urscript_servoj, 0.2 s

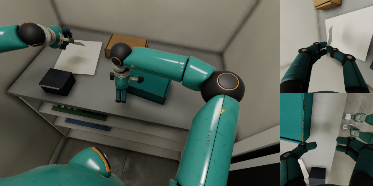R joints 110 45 -86 97 -77 80 68, 460 -44 117, 3 1 -100, -99 -10 -4, 46, tips 0 -32 129, 12 31 130, -12 31 131. L joints 99 72 -81 101 -126 59 -119, 659 267 206, 78 6 -63, -63 10 -77, 0, tips 0 7 145, 12 -6 146, -12 -5 147. Torso joints 472. Base. Camera 109 -133 667, 55 2 -83, 15 -99 7
servoj([1.9269, 0.7799, -1.5076, 1.6924, -1.3495, 1.3911, 1.1922]) # right
rq_move(163) # right
set_thumb([0.000, -0.032, 0.129]) # right
set_index([0.012, 0.031, 0.130]) # right
set_middle([-0.012, 0.031, 0.131]) # right
servoj([1.7230, 1.2596, -1.4053, 1.7656, -2.1938, 1.0330, -2.0742]) # left
rq_move(255) # left
set_thumb([0.000, 0.007, 0.145]) # left
set_index([0.012, -0.006, 0.146]) # left
set_middle([-0.012, -0.005, 0.147]) # left
set_torso([0.472])
set_base([0.000, 0.000, 0.0000])

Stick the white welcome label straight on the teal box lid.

servoj([1.9263, 0.7798, -1.5075, 1.6909, -1.3492, 1.3908, 1.1908]) # right
rq_move(162) # right
set_thumb([0.000, -0.032, 0.130]) # right
servoj([1.7229, 1.2588, -1.4054, 1.7639, -2.1934, 1.0324, -2.0750]) # left
set_thumb([0.000, -0.002, 0.141]) # left
set_index([0.012, 0.004, 0.142]) # left
set_middle([-0.012, 0.006, 0.142]) # left
